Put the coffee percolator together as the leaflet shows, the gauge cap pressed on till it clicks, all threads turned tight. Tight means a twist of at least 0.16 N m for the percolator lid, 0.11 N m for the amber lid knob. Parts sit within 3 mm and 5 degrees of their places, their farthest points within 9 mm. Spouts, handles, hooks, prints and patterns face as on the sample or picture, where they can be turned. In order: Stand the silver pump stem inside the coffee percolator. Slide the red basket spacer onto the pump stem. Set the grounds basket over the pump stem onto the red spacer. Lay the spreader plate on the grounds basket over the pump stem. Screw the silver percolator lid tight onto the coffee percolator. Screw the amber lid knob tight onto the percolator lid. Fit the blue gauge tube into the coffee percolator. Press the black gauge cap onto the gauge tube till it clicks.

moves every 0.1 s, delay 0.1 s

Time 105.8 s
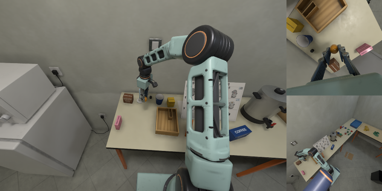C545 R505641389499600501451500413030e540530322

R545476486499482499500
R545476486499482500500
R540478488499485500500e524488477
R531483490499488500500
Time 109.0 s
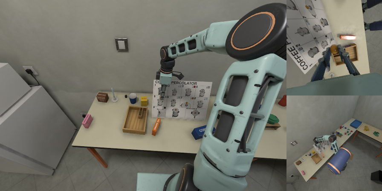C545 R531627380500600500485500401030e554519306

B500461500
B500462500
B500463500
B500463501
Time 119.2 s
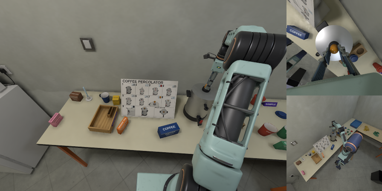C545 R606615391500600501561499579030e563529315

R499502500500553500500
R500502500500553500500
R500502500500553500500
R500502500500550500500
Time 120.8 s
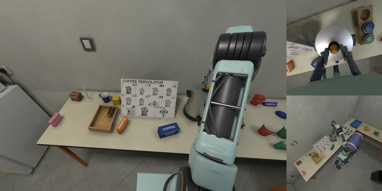C545 R606616391500600500600500501044e558530318

R500499500500448501500
R500499500500447500500
R500500500500447500500
R499501500500448501500
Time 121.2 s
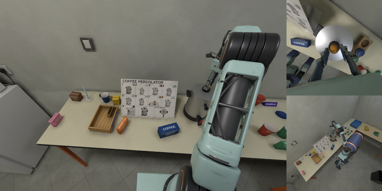C545 R606615391500600500567500574044e561530316

R500500500500447501500
R500500500500447500500
R500500500500446500500
R500500500500447501500
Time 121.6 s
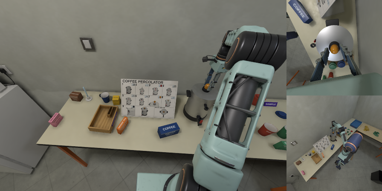C545 R606615391500600500494500600044e565530314

R500500500500447501500
R500500500500447501500e513501494
R500500500500447500500
R501500500500448500500
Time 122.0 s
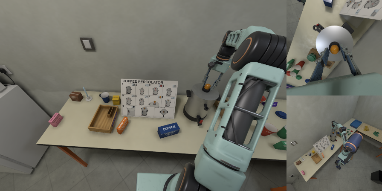C545 R606615391500600500423500564044e570530312

R499500500500447501500
R499500501500447501500
R500500500500447500500
R500500500500447500500
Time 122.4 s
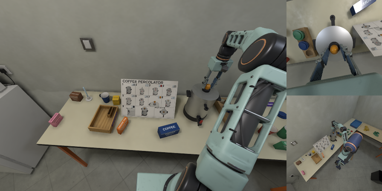C545 R605616391500600500401500489044e574531310

R500500500500447501500
R501500500500447501500
R500500500501446500500
R500500500501446500500e512504494
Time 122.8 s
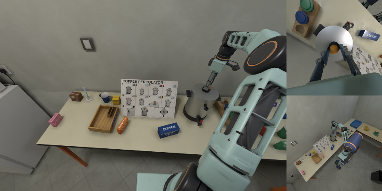C545 R606616391500600500438500421044e578532309

R500500500500447500500
R500501500500447500500
R500500500500448500500
R500500500500448500500
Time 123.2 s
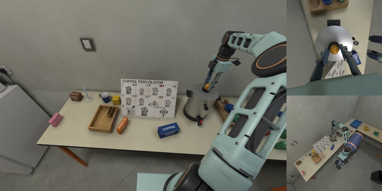C545 R605616391500600500515500401044e582534307

R500500501500447501500
R500500500500446501500
R500500500500449500500
R500500500500466500500e508506497
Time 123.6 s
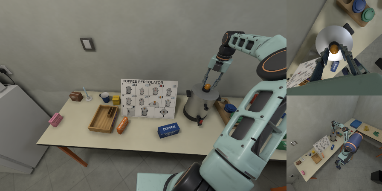C545 R606615391500600500582500443044e586537306

R500500500500482500500
hold
hold
R499500500500500500500
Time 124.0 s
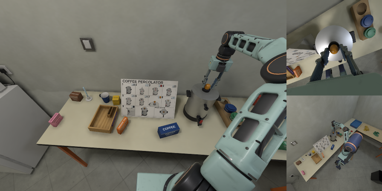C545 R606616391500600500597500474044e588538305

R500500500500500500460
R500500500500500500460
R500500500500500500460
R500500500500500500462
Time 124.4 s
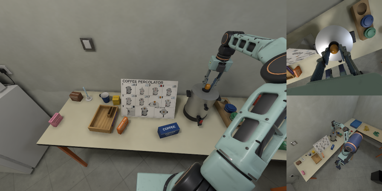C545 R606616391500600500597500474032e588538305

hold
hold
R500500500500512500500
R500500500500534500500e497498501
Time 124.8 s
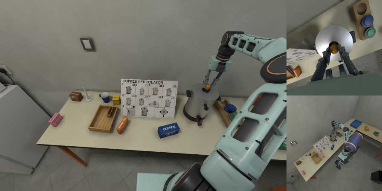C545 R606616391500600500596500472030e588538305

R500500500500549500500
R500500500500554500500
R500500500500554500500
R500500500500554500500
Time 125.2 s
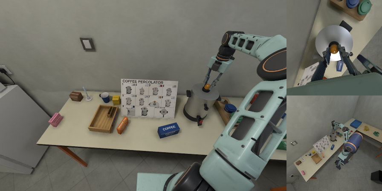C545 R606616391500600500554500416030e586536306

R500500500500555499500
R501500500500554499500
R501500499499554500500
R501500499499553500500e493497503
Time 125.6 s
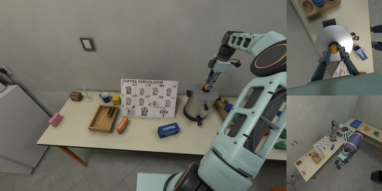C545 R606616391500600500475500403030e581534307

R500500499499555499500
R500500499499554499500
R500500499499555500500
R500500499499554500500
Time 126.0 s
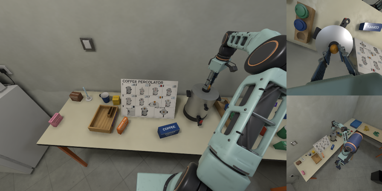C545 R606616391500600501412500453030e577532309

R500501498499553499500
R500501498499553500500
R500501498499554500500
R500501498499553500500e493500504
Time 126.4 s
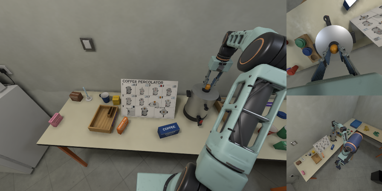C545 R606616391500600501405500532030e573530311

R500501498499554500500
R500501498499555500500
R500501499499555500500
R499501499499554500500
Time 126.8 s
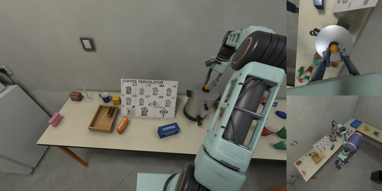C545 R606616391500600501459499591030e569530312

R499501499499554500500
R499501499499554500500
R500501499499553500500
R500501499499553500500e494502505
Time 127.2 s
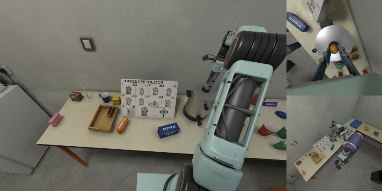C545 R606616391500600501539499592030e564529315

R500501499499554500500
R500501499499554500500
R500501499499551500500
R500501499499545500500
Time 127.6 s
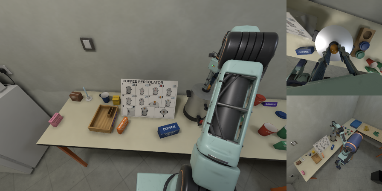C545 R606616391501600501594499535030e560530317

R500501499499538500500
R500501499499529500500
R500501499500523500500
R500501499500517500500
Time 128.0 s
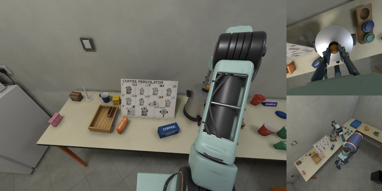C545 R606616391501600500599500484030e557530319

R501501500499512500500
hold
R501501500500503500500
hold
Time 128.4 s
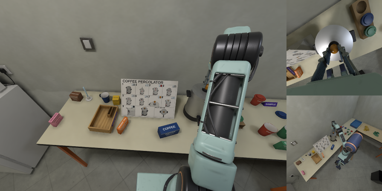C545 R606616391500600500596500472030e557531320

hold
R501501500500501500518
hold
hold
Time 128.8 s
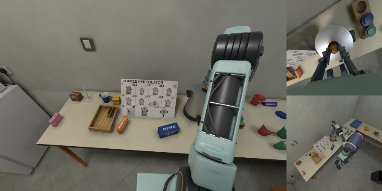C545 R606616390500600500596500471036e557531319

R500499501
hold
hold
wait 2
R498488500
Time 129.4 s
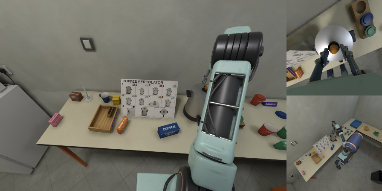C545 R606616391500600500596500470048e557531320

R497476500500500500497
R493471500500495500500
R489472501499489500500
R483475501498486501500
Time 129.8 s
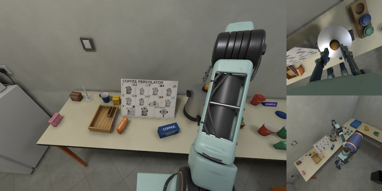C545 R604608391500600500596500473045e556529318

R479478501498485501500
R477483501498485500500
R477487502498486500500
R473490502498485500500
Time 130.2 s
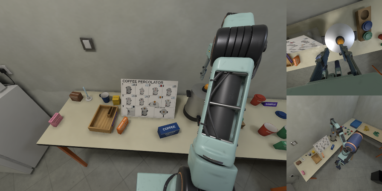C545 R596598391500600497600500495045e553527317

R471492502498483500500
R468494502498482500500
R466495503498482500500
R465496504498482500500
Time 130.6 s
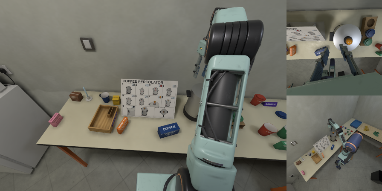C545 R583594392502600495598499520045e547524315

R465498504498482500500
R467501504498483499500
R467502504498482499500e490498500
R466504504498482499500
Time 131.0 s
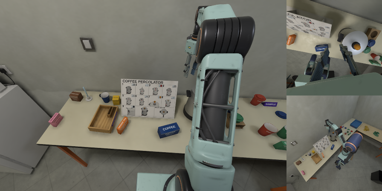C545 R568593394504600493589499546045e541523315

R467506504498482499500
R468509505498482499500
R468511506498482499500
R468512506499482499500
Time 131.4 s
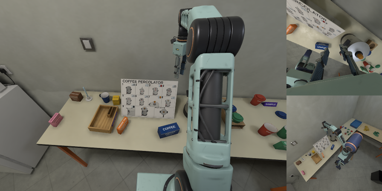C545 R553596396509599491573500568045e536523315

R469513506499482499500
R469515505499482499500
R470517506499482499500
R472517507499482499500
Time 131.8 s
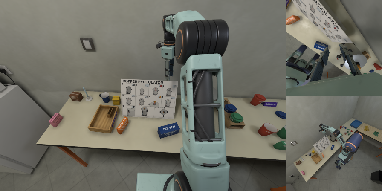C545 R540602399513599492551500586045e530524317

R475515506499484499500
R485509504500491499500
hold
hold
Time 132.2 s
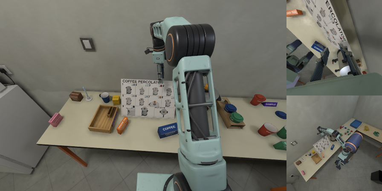C545 R529608401517598494531500595045e526527319

hold
hold
B500502500
B501506500
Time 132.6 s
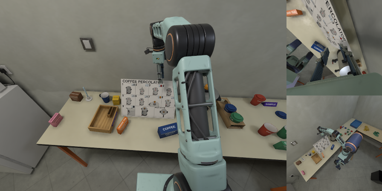C545 R529608401517598494531500595045e525526319

R499500500 B502510500
B502513500
B503517500
B503521500
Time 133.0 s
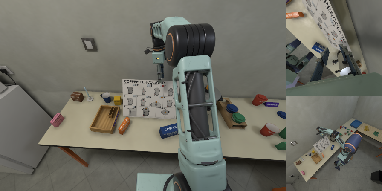C545 R529608401516598494532500595045e525526319

B504525499
B504527499
B505529500
B505531500
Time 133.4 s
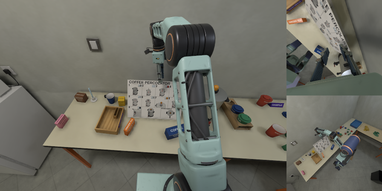C545 R529608401516598494532500595045e525526319

B505533500
B506536499
B506537499
B506538500
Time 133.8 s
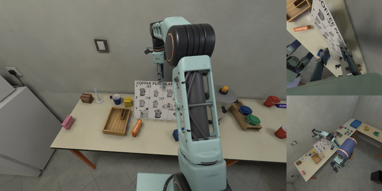C545 R529608401516598495532500595045e525526319

B506537500
B506538499
B506538499
B506537500
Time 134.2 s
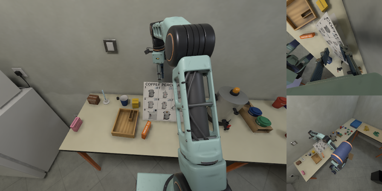C545 R529608401516598494532500595045e525526319

B505535500
B505533500
B505531499
B505529499
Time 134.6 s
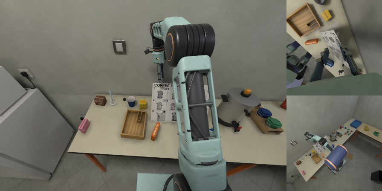C545 R529608401517598494532500595045e526526319

B504526500
B504523500
B503520500
B502516500
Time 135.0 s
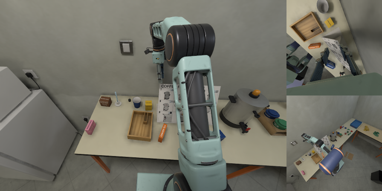C545 R529608401517598494532500595045e525526319

B502513500
B502509500
hold
hold
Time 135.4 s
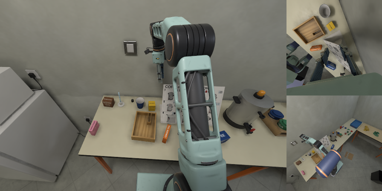C545 R529608401517598494532500595045e526526319

hold
R484501501500491499500
R467502502500481498500
R454503503500473497500
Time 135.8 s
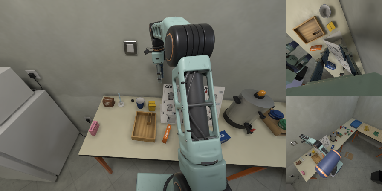C545 R527608401517598495526500596045e524527318

R449504504500469497500
R447505504500469497500
R446506504500469498500
R450507504501470498500
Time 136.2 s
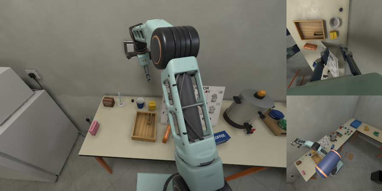C545 R505610403522597504483500599045e515528318

R454507504502472498500
R457508503501474498500
R459510503501475499500
R465510504502479499500
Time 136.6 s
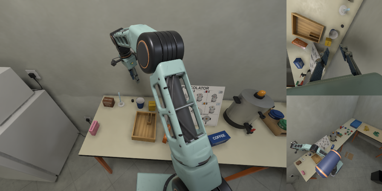C545 R484613405522596515443500582045e508530318

R470510503502481499500
R472512502501482500500
R475515502501483500500
R475519503502481499500
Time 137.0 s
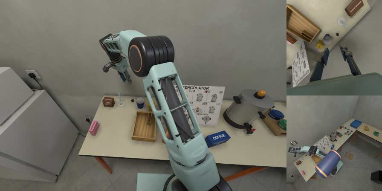C545 R470618406518596523421500561045e503532318

R473523504502479499500
R472528504502477500500
R475530505502476500500e501509508
R482530504502479500500e503510509
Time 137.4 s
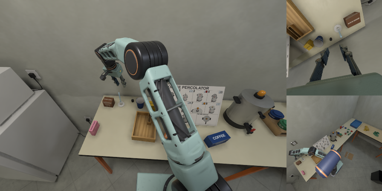C545 R459628408511595530406500533045e500536319

R488530505502483501500
R494524503501490501500
R498514502
R499508501
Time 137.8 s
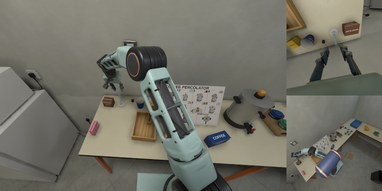C545 R453640410503594534400500509045e501540323

R500504501
hold
hold
hold
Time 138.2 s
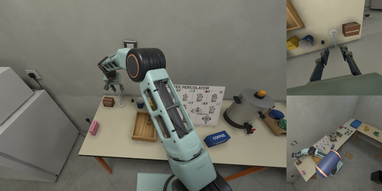C545 R453642410503594534400500508045e501542324

R498505505500500500488
R496510509
R496513509
R498512506
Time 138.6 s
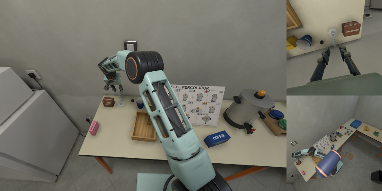C545 R452645413503594534400500508033e500544325

R499513504
R499513504
R500509502
hold
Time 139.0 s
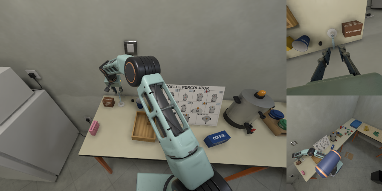C545 R451651415503594534400500508033e498549327

hold
R500500500
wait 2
R500500500500500500467
hold
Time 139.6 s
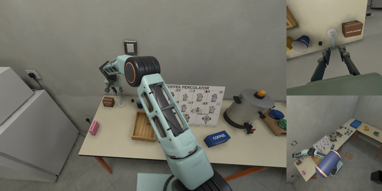C545 R451651415503594534400500508033e498549328

hold
hold
hold
hold
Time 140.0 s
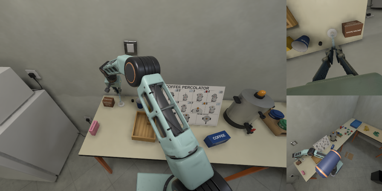C545 R451651415503594534400500508010e498549328

hold
hold
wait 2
R500489500
R501478500
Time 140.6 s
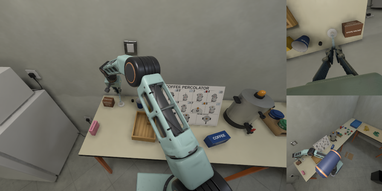C545 R451651415503594534400500508009e498549328

R505471498
R510471495500501499500
R519469491500504499500
R528468486500507500500
